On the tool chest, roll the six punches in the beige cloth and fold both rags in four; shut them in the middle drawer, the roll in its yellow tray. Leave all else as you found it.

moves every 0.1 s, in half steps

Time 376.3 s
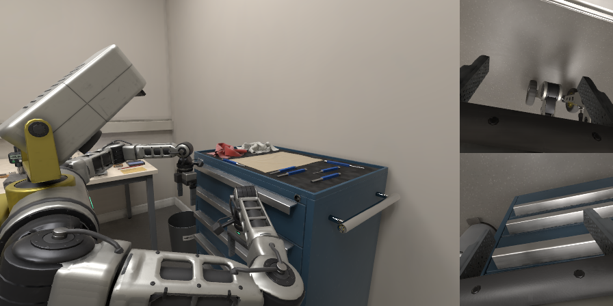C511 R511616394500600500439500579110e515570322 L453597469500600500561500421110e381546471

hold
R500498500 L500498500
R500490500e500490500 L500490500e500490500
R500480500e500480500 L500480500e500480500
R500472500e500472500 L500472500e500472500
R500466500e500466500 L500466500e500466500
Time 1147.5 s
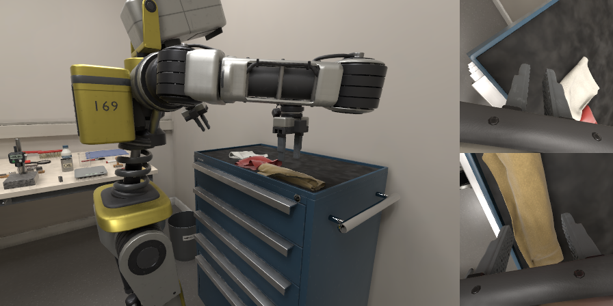C511 R546540418500600500582500557060e551491346 L472525513545582534589460480018e378486514

R498526499
R500524500
R500522500
R500520500
R500518500
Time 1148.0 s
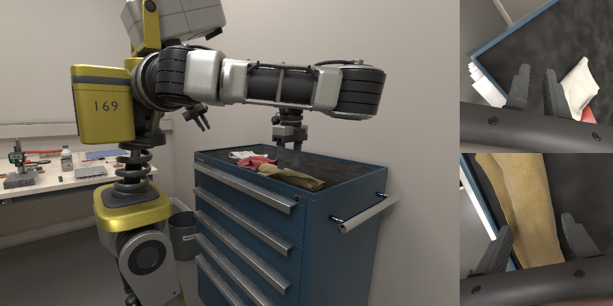C511 R546546418500600500582500557060e551494346 L472525513545582534589460480018e378486514

R500518500
R500518500
R500518500
R500518500
R500518500
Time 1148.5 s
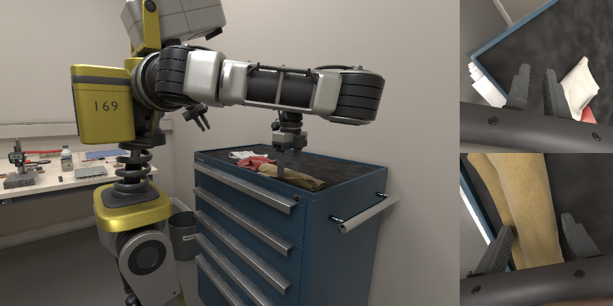C511 R546551418500600500582500557060e551496346 L472525513545582534589460480018e378486514

R500518500
R500516500
R500510500
hold
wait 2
R500500500500500500497
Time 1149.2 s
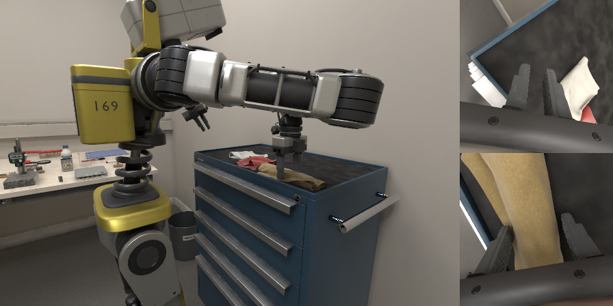C511 R546554418500600500582500557060e550497346 L472525513545582534589460480018e378486514

hold
hold
R500500500500500500497
hold
R500500500500500500497
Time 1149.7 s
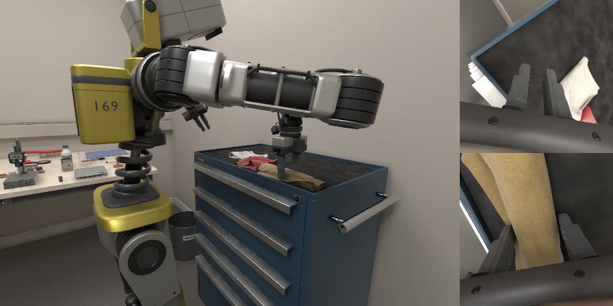C511 R546554418500600500582500557054e550497346 L472525513545582534589460480018e378486514

hold
R500500500500500500497
hold
R500500500500500500497
hold
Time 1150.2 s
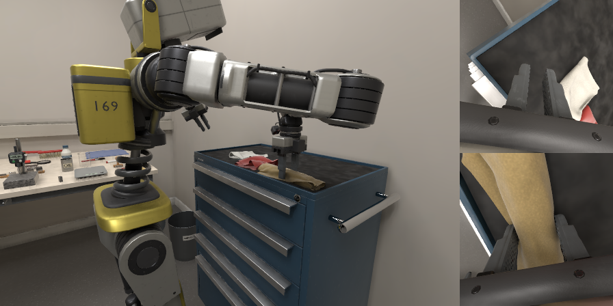C511 R546554418500600500582500557046e550497346 L472525513545582534589460480018e378486514

R500500500500500500497
hold
R502500501500500500497
hold
R500502500500500500497
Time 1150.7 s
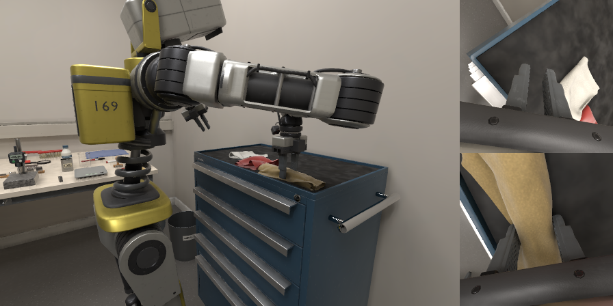C511 R546554418500600500582500557040e550497346 L472525513545582534589460480018e378486514

hold
R500502500500500500497
hold
hold
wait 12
R499502502499500502490
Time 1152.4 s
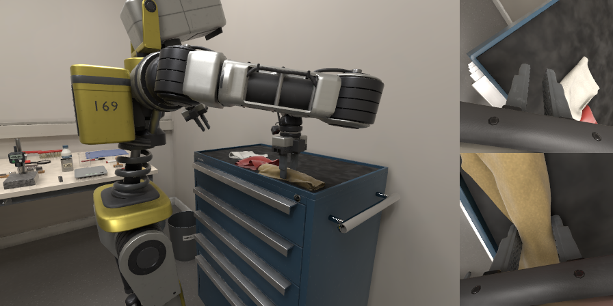C511 R546554418501600500582499557036e550497346 L472525513545582534589460480018e378486514

R499502502499500502490
R500502500502500501490
R500500500502500501490
R500500500500500500490
hold
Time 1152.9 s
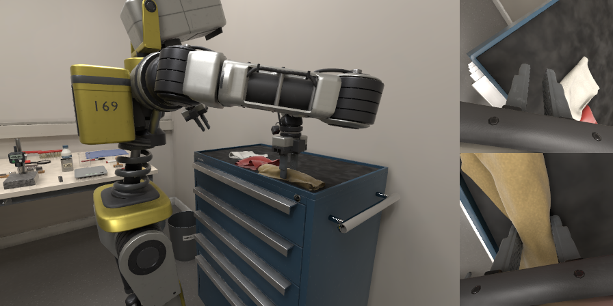C511 R546554418500600500582500557035e550498346 L472525513545582534589460480018e378486514

hold
hold
hold
hold
hold
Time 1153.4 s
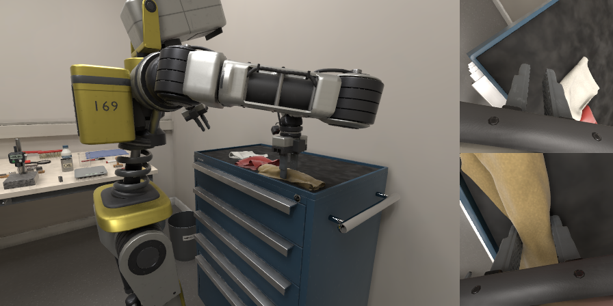C511 R546554418500600500582500557034e550497346 L472525513545582534589460480018e378486514

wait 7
R500498500
R500496500
R500492500
R501490498
R501488498
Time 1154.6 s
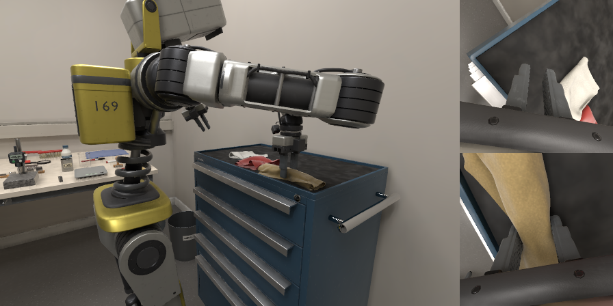C511 R546553418500600500582500557034e550497346 L472525513545582534589460480018e378486514

R500488500
R500488500
R502488501
R503484499
R500478500
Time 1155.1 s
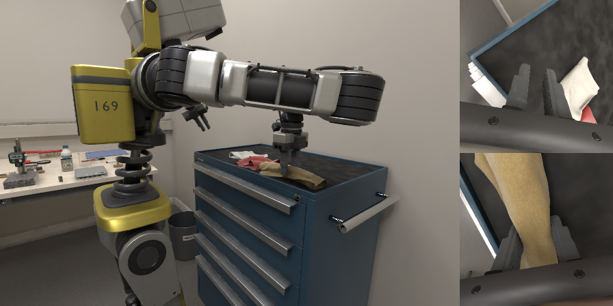C511 R547551418500600500582500557034e551496345 L472525513545582534589460480018e378486514

R498474499
R498474499
R501472498
R503472499
R500472500
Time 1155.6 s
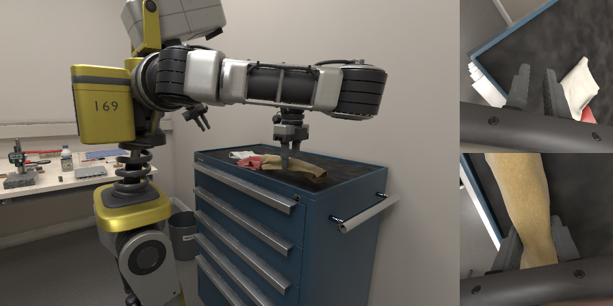C511 R547544417500600500582500557034e551494345 L472525513545582534589460480018e378486514

R500474500
R500474500
R500476500
hold
R500494500
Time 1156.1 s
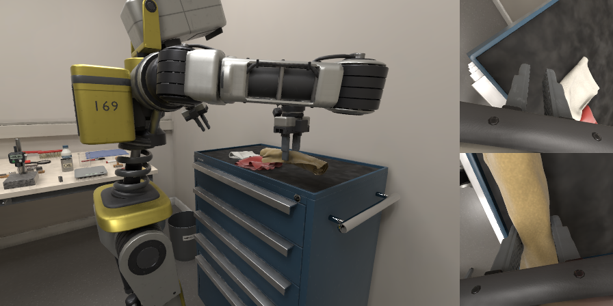C511 R547539417500600500582500557034e551492346 L472525513545582534589460480018e378486514

hold
hold
hold
hold
hold
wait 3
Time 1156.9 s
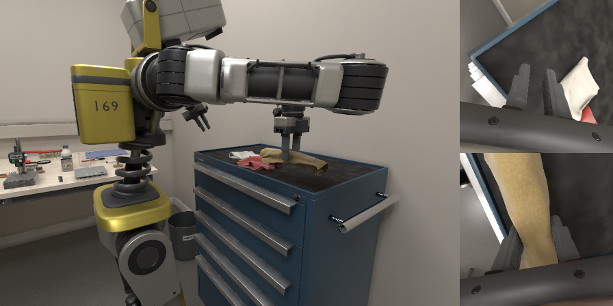C511 R547539417500600500582500557034e551492346 L472525513545582534589460480018e378486514

hold
hold
hold
hold
hold
hold
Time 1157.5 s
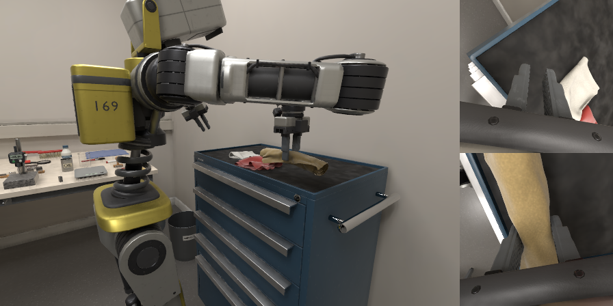C511 R547539417500600500582500557034e551492346 L472525513545582534589460480018e378486514

hold
hold
B498500500
B496500500
B494500500
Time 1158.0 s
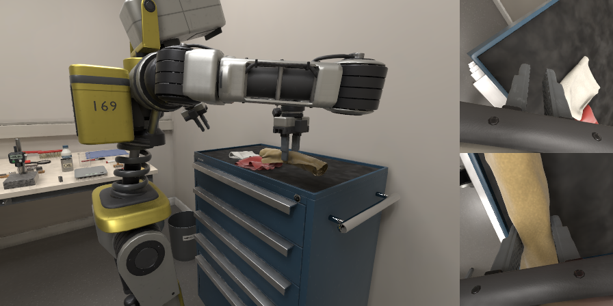C511 R546539417500600500582500557034e550492345 L471525512545582534589460480018e377486513

B493500500
B492500500
B491500500
B490500500
B490500500
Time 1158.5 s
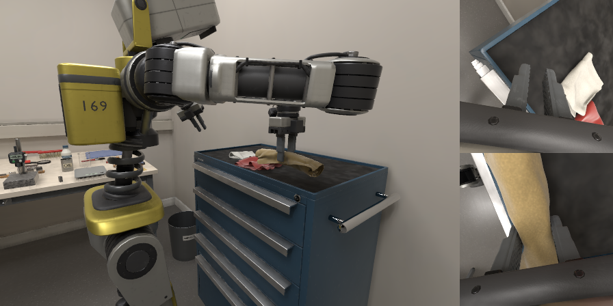C511 R542539414500600500582500557034e547492343 L467525509545582534589460480018e373486511

B490500500
B490500500
B491500501
B491500501
R500496500 B492500500
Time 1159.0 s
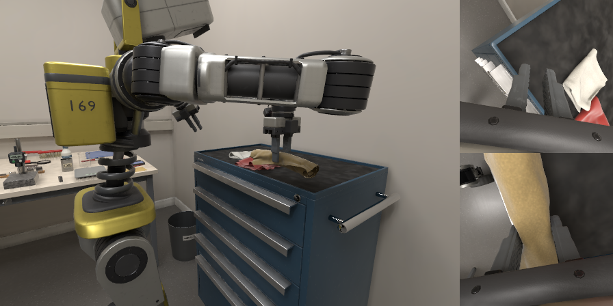C511 R538539411500600500582500557034e542492340 L462525507545582535589460480018e369486508

B493500499
B494500500
B496500500
B497500500
hold
